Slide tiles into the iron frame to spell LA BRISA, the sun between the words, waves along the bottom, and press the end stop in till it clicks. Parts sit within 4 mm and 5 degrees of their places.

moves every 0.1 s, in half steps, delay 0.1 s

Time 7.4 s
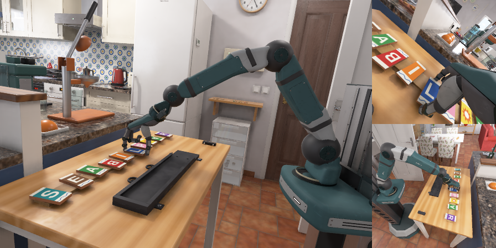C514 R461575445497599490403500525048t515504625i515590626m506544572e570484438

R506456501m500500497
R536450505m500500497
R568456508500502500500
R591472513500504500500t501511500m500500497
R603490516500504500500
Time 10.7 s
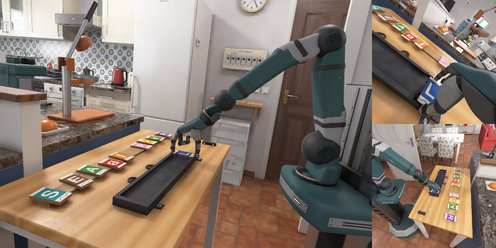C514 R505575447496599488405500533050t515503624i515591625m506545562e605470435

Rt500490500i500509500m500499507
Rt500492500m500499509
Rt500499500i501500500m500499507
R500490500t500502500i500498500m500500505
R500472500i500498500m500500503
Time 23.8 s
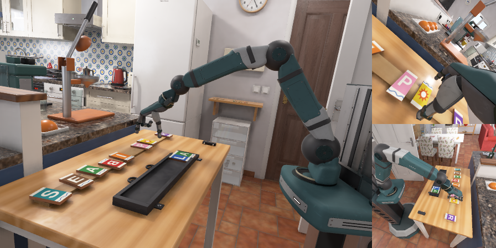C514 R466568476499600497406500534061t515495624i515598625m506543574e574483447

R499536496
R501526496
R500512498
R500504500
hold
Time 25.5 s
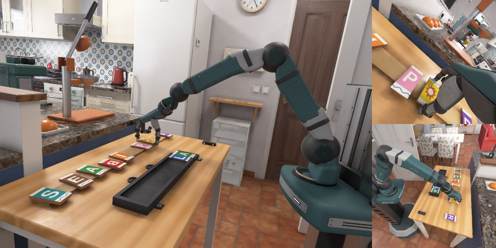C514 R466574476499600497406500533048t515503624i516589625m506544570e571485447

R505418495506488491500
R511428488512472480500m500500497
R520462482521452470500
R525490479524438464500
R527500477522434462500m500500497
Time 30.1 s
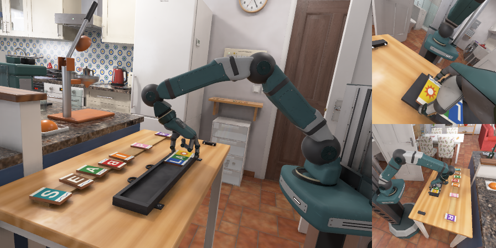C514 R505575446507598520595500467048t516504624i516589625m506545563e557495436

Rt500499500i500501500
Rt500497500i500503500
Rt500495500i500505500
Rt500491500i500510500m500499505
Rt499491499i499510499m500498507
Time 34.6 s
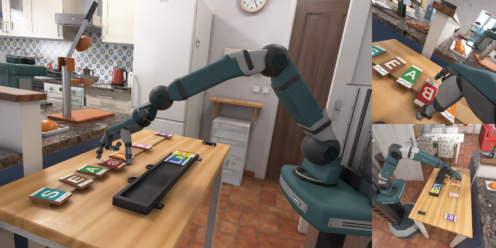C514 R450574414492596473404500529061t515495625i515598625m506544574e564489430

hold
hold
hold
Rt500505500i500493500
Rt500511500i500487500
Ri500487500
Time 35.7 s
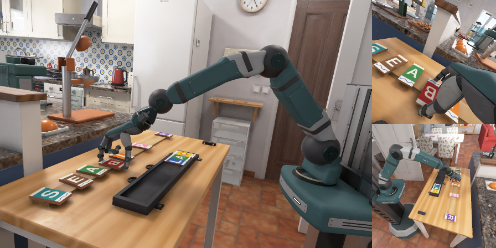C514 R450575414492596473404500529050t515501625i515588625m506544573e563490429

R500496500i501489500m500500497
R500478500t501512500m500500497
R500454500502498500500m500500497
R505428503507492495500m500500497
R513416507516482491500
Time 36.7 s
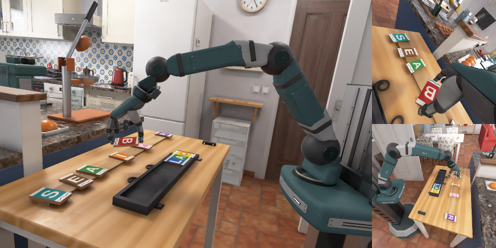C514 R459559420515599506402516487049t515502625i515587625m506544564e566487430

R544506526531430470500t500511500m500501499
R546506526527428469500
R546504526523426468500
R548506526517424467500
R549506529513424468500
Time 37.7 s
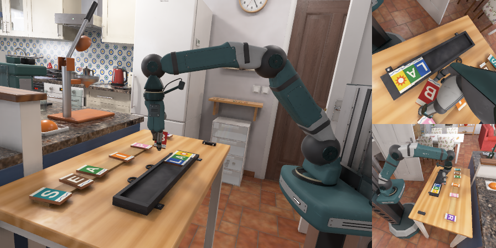C514 R484560438507579560507560420049t515502625i515587625m506545563e563490432

R553502538483428466500
R553500540476428466500
R553500540471430465500
R551500541466434466500
R551504541460438467500
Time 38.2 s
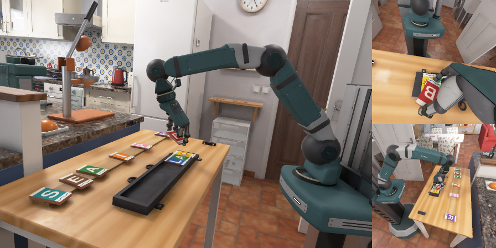C514 R498560449496590543572532439049t515502625i515587625m506545563e564489436

R547520539457446471500
R540536533460456475500
R525546519475474484500
R509546506491490494500
R500530498
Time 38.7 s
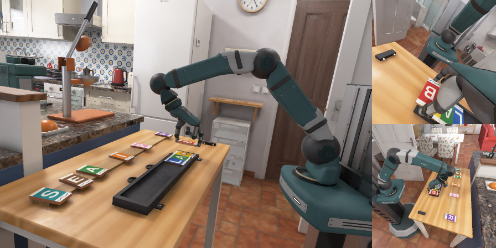C514 R508568456505599513594500467049t515502625i515587625m506545563e562491442

R500510498500500500500
hold
hold
R500508498
R502518498
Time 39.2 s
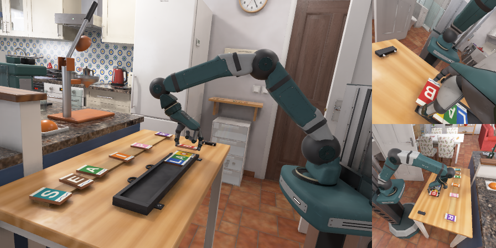C514 R508571456505599513595500467049t515502625i515587625m506545563e561492442

R502520498t501511501
R502518498
hold
R499504496502500500500
R497502487
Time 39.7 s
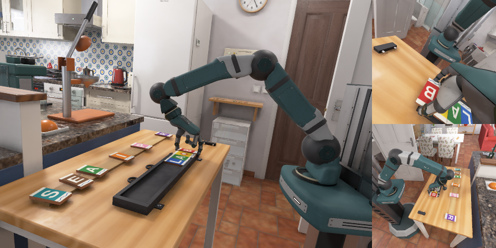C514 R508575455505599513595500467049t516502625i515587625m506545563e560492442

R492502478504500499500
R488502469507500497500
R485502462507500495500
R487502467507500497500
R491502476506500499500
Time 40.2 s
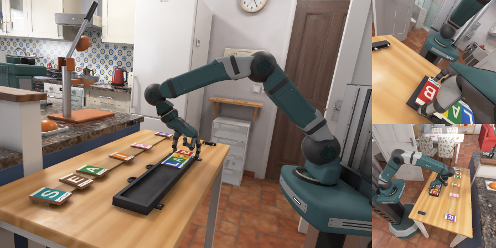C514 R506575448507598518595500468049t517502625i515587625m506545563e558494438

R497502487
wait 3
Rt499505500i500495500
Rt501500500i501500500
Rt500498500i500502500
Rt500496500i500504500
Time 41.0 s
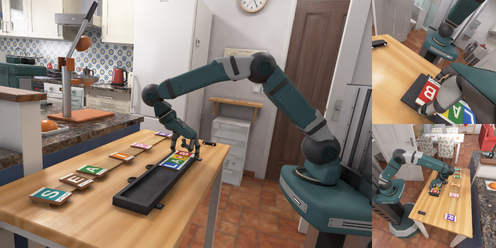C514 R505575445507598520595500468050t516501625i515588625m506545563e557495436

Rt500493500i500510500m500499503
Rt499491499i500512499m500500506
Rt499492499m500498507
Rt499498500i500502500m500499507
R500486500t499503500i499499500m500500505
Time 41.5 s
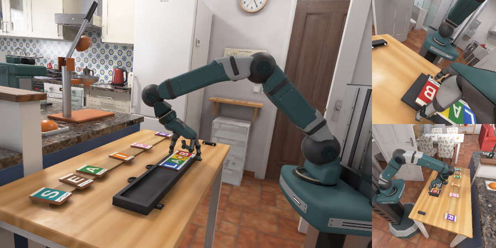C514 R505575446507598520595500468065t516492624i515600625m506544568e557495436

R500464500i500498501m500501504
R497442505504506503500t500504500
R495422513513518507500
R490432527523534515500t500501500i500499500
R484468539532552525500t500499500
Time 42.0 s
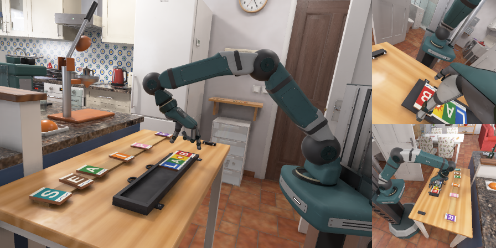C514 R504563447506597524592504462062t515495624i515599626m506544574e560492437

R480496547535564528500t500500499
R478502548535570530500t500499499
R478502548530570531500
R477504550526572530500
R475504552524574530500
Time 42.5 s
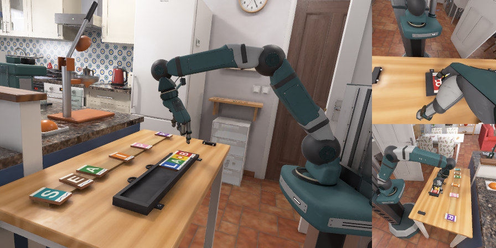C514 R499559460504587550552541425061t515495624i515598625m506544574e565488441

R475504552520574531500
R477502552518574530500
R476500554514576532500
R476500554511576533500
R476500554508576532500
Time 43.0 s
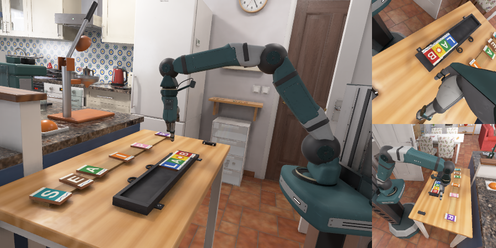C514 R493560475521580557480560423061t515495624i515598625m506544574e569486446

R478500557505574534500
R477500559503574535500
R480500557500574537500
R480500557496574538500
R481500559494572540500
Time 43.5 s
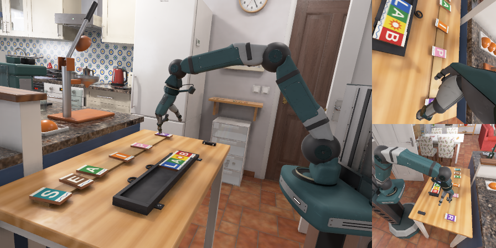C514 R487560490530586540419546462061t515495624i515598625m506544574e573484451

R483498560491570541500
R484502558489568545500
R486510558488568547500
R490522549488552538500
R494536527493528523500
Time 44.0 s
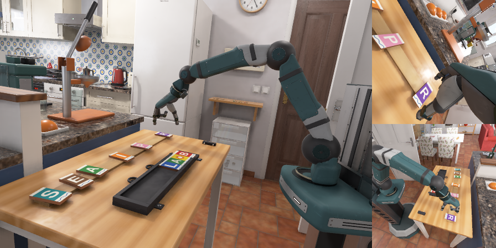C514 R481561504513598515403509523061t515495624i515598625m506544574e578482454

R498536512498512510500
R501520504
hold
hold
hold
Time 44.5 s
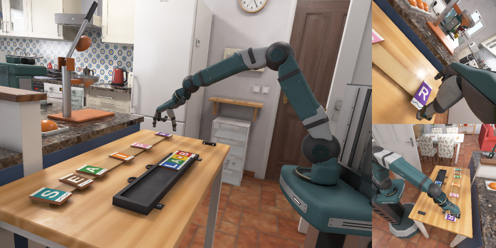C514 R480567508504599511407500536061t515495624i515598625m506544574e578483455

R498518498
R499534496
R499538496
R498532498
R500518498
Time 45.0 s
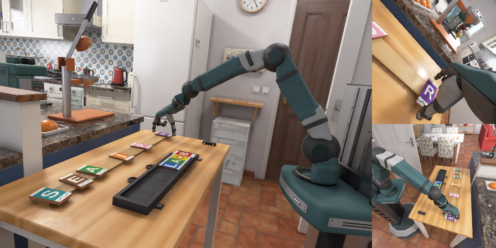C514 R480574508504599510406500535061t515495624i515598625m506544574e576484456

R500508498500500500500
hold
hold
Rt500507500i500494500
Rt500513500i500488500
Ri500488500
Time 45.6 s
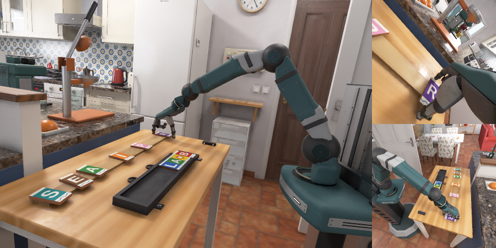C514 R480575507504599510406500535059t515496624i515597626m506544574e576484457

Rt500512500i500489500
Rt500502500i500498500
Rt500506501i500494501m500500498
Rt500510501i500490501m500500497
Rt500511500
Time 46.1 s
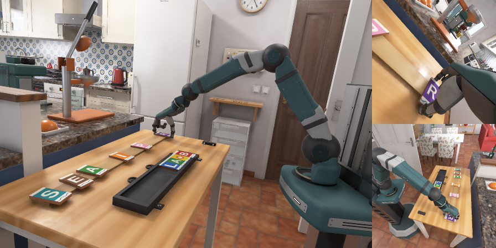C514 R480575507504599510406500535049t515504624i515590626m506544573e576484457

R500496500i501490500m500500497
R500476500m500500497
R503456495m500500497
R519450469498500502500m500500497
R533456440495502503500
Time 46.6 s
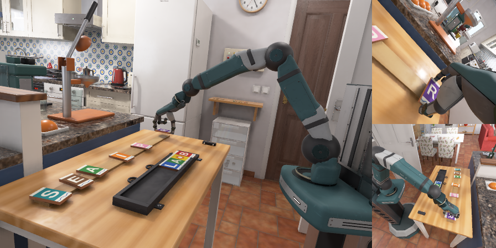C514 R480569506503599510406500535048t515504624i515589626m506544569e577483455

R544474417493502503500m500500497
R550492408491500502500
R551500402489500502500m500500497
R552500401489500502500
R549500402489498504500
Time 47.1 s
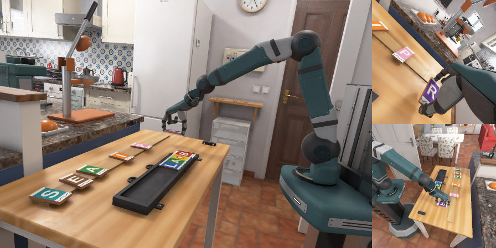C514 R493565483500600503407499536048t515504624i515589626m506544565e592474444

R549502402489498502500m500501498
R549504402489496502500
R546510406489496502500
R532522433492496500500
R516532463
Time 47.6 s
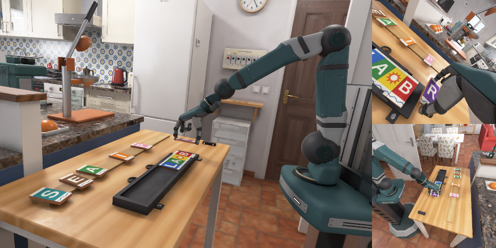C514 R506566459497600495406499533048t515504624i515589626m506545562e609470436

R504524482
hold
R501500496
hold
R500502500
R500510500t501509500i500492500
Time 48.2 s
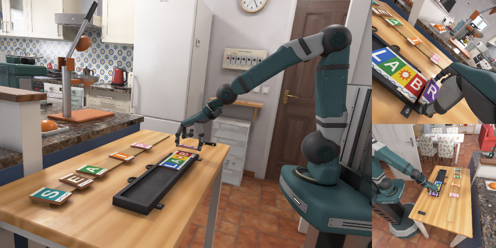C514 R508570455498600494405500533048t515504624i515589626m506545562e609470435

R500518500t501508500
R498520500i500493500
R498518500t501507501
Rm500500501
R499504496i500494501
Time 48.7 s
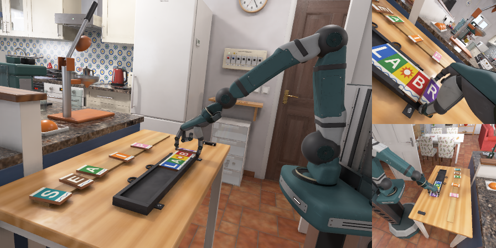C514 R507574455498600494405500533048t516504624i515590625m506545562e606470436

R494502480496500501500t500507500
R489502467493500503500
R486502460493500503500
R487502463493500503500t501506500
R491502474m500500501
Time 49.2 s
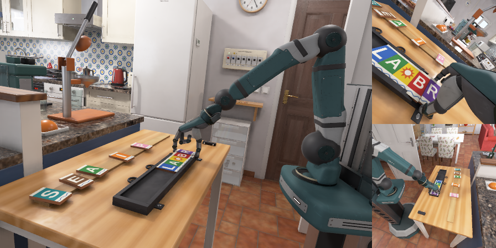C514 R506575450496599490405500533048t515505624i514590626m506545563e605470436

hold
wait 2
Rt500503500i500497500
Rt501500500i500499500
Rt500498500i500502500
Rt500496500i500504500
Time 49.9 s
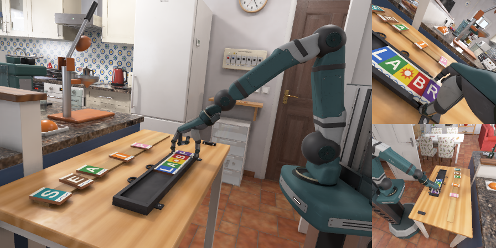C514 R505575447496599488405500532049t515504624i514591625m506545564e605470435

Rt500491500i500508500m500499502
Rt500490500i501508500m500499505
Rt500492500m500500506
Rt500498500i501499500m500500506
R500490500t500502500m500500505
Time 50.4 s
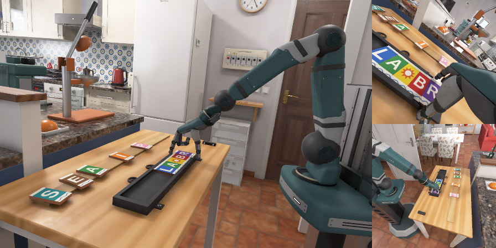C514 R504575446496599488405500532065t515493624i515601625m506544568e605470435

R500472500m500499504
R484458497498500502500
R459454489496502501500
R434464484493502503500
R417482478493502503500
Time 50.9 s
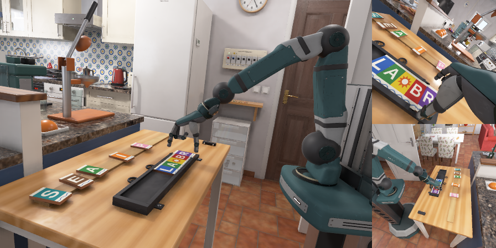C514 R500567445495599487406500533061t515495624i515598625m506543574e606470435

R409496477491504504500
R405502474491504504500
R407502474491504504500
R407500474491506506500
R407500476491506506500
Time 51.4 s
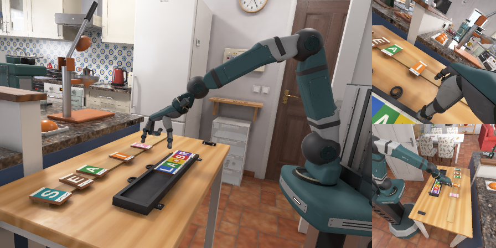C514 R476565439493598480407501536061t515495624i515598625m506543574e587475436

R409502477491506504500
R423508480493504505500
R448514487495504505500
R473514492
hold
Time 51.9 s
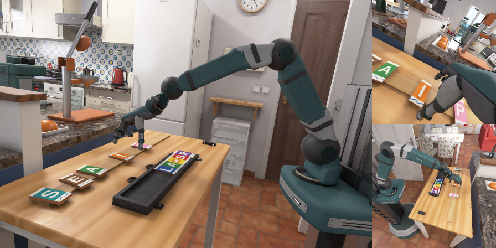C514 R455566433489596473409500540061t515495624i515598625m506543574e571484435

R498502500
hold
hold
R497516493
R495532487500498500500
